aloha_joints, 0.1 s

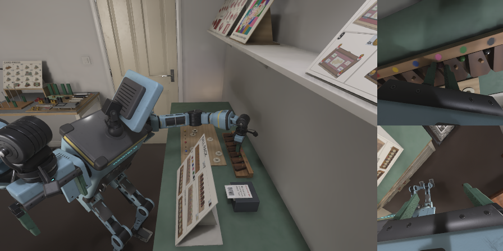R joints 33 136 30 91 140 -109 23, 376 -381 385, 0 0 -100, 0 -100 0, 110. L joints 120 49 -74 51 -100 100 -1, 623 511 50, -1 0 -100, -2 -100 0, 21. Torso joints 309. Base. Camera 794 -489 793, -41 76 -51, 88 47 0
[2.091, 0.855, -1.286, 0.882, -1.752, 1.737, -0.014, 0.19, 0.574, 2.367, 0.525, 1.591, 2.438, -1.905, 0.404, 1.00, 0.309, 0.000, 0.000, 0.000]

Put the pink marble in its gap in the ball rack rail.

[2.091, 0.854, -1.286, 0.881, -1.752, 1.737, -0.015, 0.26, 0.574, 2.367, 0.525, 1.591, 2.438, -1.905, 0.404, 1.00, 0.309, 0.000, 0.000, 0.000]
